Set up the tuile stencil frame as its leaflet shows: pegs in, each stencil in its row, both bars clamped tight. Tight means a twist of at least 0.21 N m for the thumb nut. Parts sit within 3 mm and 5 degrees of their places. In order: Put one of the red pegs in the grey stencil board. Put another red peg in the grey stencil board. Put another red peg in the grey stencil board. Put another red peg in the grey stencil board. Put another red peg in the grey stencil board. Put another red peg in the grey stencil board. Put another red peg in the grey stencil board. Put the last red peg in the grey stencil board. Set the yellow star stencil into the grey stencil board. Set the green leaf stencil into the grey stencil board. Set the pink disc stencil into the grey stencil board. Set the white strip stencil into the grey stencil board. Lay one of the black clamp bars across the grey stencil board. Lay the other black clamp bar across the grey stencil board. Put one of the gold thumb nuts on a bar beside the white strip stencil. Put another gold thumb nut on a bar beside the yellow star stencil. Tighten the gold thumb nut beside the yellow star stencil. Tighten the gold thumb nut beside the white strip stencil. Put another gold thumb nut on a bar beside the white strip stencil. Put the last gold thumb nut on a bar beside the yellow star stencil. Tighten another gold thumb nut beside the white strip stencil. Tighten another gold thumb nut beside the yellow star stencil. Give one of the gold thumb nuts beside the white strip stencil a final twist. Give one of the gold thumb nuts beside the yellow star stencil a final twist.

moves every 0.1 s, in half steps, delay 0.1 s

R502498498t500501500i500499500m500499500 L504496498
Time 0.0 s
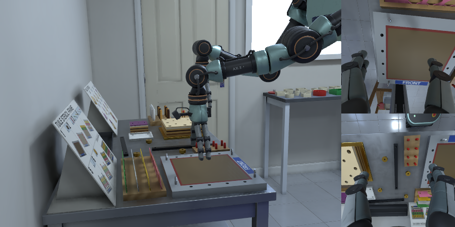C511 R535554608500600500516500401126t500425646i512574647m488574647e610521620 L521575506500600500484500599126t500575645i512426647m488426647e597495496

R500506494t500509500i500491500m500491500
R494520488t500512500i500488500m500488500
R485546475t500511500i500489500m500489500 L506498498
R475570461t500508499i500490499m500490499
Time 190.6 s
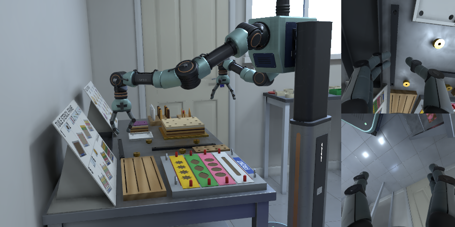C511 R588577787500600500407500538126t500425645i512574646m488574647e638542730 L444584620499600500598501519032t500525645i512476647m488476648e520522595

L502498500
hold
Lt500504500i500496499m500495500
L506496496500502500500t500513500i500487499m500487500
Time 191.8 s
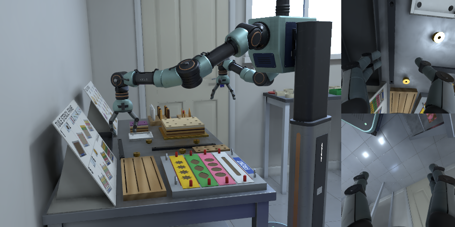C511 R588578787500600500407500538126t500425645i512574646m488574647e638542730 L446586616500600500598500517074t500546645i512455647m488455647e521521590

L510522486
L510524488
L508524494
L506526496
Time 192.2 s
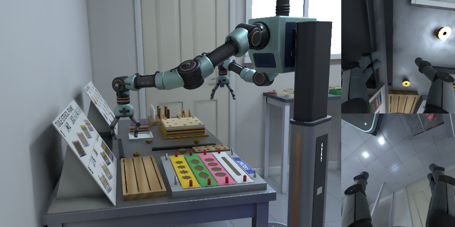C511 R588578787500600500407500538126t500425645i512574646m488574647e638542730 L447591614500600500598500517074t500546645i512455647m488455647e523522588

L504524500
L502524500
L504522500
L504522500
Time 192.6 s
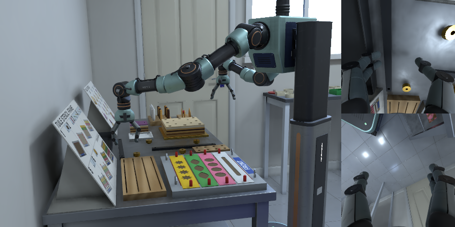C511 R588578787500600500407500538126t500425645i512574646m488574647e638542730 L448597614500600500598500517074t500546645i512455647m488455647e523524591

L502518498
L504516500
L504512500
L502506500
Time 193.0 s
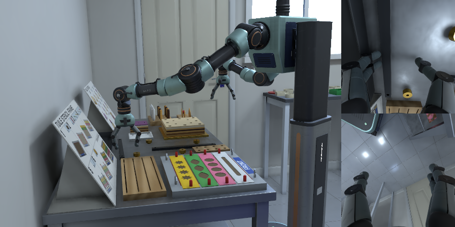C511 R588578787500600500407500538126t500425645i512574646m488574647e638542730 L448602614500600500598500517074t500546645i512455647m488455647e523526593

L502502500
hold
Lm500499500
hold
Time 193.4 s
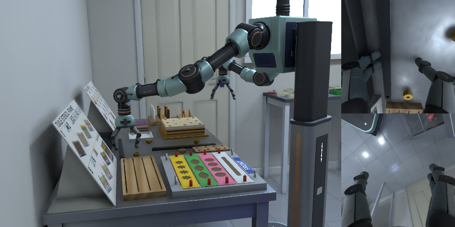C511 R588578787500600500407500538126t500425645i512574646m488574647e638542730 L447603614499600500598501517074t500546645i512455646m488455646e523527594

hold
L504498498t500491500i500509500m500508500
L504494498t500488500i500512500m500512500
Lt500488500i500512500m500512500
Lt500488500i500497500m500512500
Lt500489500m500512500
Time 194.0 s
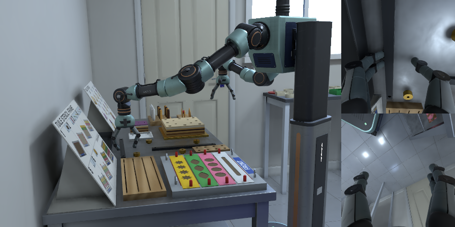C511 R588578787500600500407500538126t500425645i512574646m488574647e638542730 L447603614500600500598500517055t500536645i512464647m488464647e523527594

Lt500488500m500499500
Lt500488500
Lt500494500i500501500m500501500
Lt500498499i500507500m500509499
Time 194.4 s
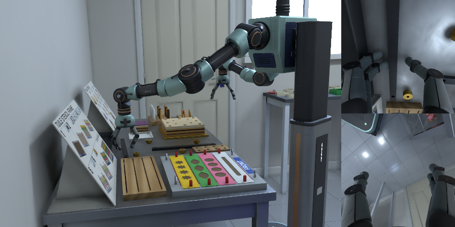C511 R588578787500600500407500538126t500425645i512574646m488574647e638542730 L448602614500600500598500517042t500522645i512458647m488468647e523527594

Lt500497500i500503500m500503500
L504496500t500496500i500510500m500508500
Li500512500m500499500
Li500512500
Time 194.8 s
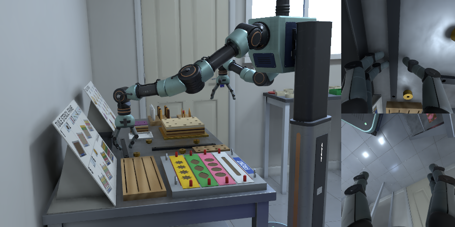C511 R588578787500600500407500538126t500425645i512574646m488574647e638542730 L448602614500600500598500517033t500517645i512463647m488473647e523527594

Li500512500
Li500512500
Li500503500m500501500
Lt500492497i500504498m500508498
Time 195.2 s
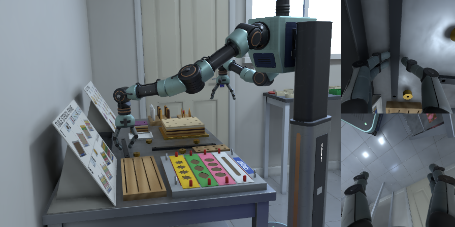C511 R588578787500600500407500538126t500425645i512574646m488574647e638542730 L448602614500600500598500517024t500515645i512477647m488472647e523527594

Lt500484493i500508496m500514496
Lt500479490i500514495m500517495
Lt500483492i500515495
Li500516494m500513496
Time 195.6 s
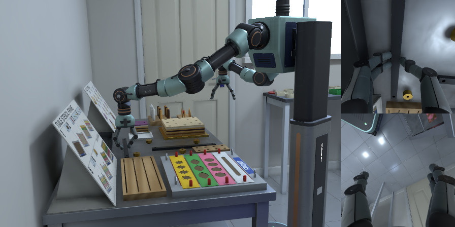C511 R588578787500600500407500538126t500425645i512574646m488574647e638542730 L448603614500600500598500517015t500510643i512479646m488478645e523527594

hold
hold
hold
hold
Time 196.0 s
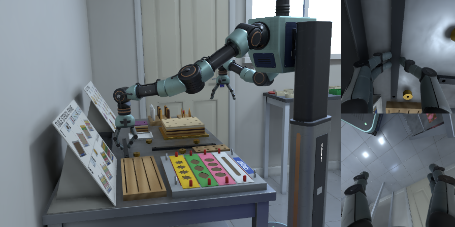C511 R588578787500600500407500538126t500425645i512574646m488574647e638542730 L448603614500600500598500517015t500510644i512479646m488479645e523527594

hold
hold
L502494500
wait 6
R504494498 L504492498
R504486498e498486502 L504482498e500488504
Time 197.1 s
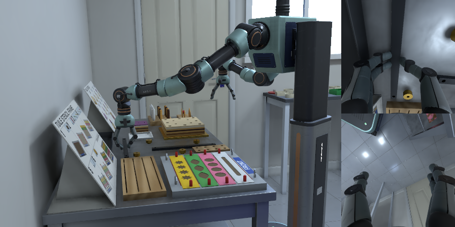C511 R588578787500600500407500538126t500425645i512574646m488574647e638542730 L447602614500600500598500517015t500510644i512479646m488479645e523527594

R502472500e498470502 L504468500e498474504
R502458500e498458502 L504452500e498460504
R504446500e496452504 L504442500e498454500
R504446498e496452502 L504442498e498452500
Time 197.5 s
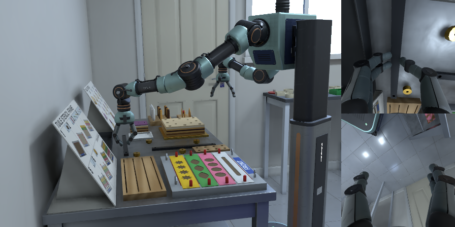C511 R588572787500600500407500538126t500425645i512574646m488574647e638537730 L447597614500600500598500517015t500510644i512479646m488479645e523522593

R504450498e498454502 L504448498e498456502
R504456500e498456502 L504452500e498460504
R502460500e498456502 L504456500e498462506
R502460500e498456502 L504456500e500460506
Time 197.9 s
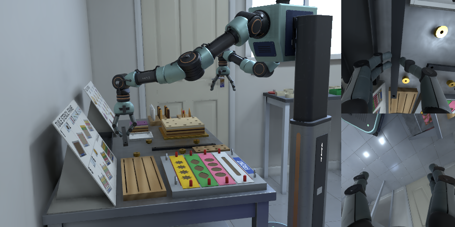C511 R588562787500600500407500538126t500425645i512574646m488574647e638528730 L447586614500600500598500517015t500510644i512479646m488479645e523512593

R504458500e498456502 L504458500e500460506
R504454500e498454502 L504452500e498458504
R504456500e498456502 L506454498e498458504
R504456498e498454502 L504452498e498458504
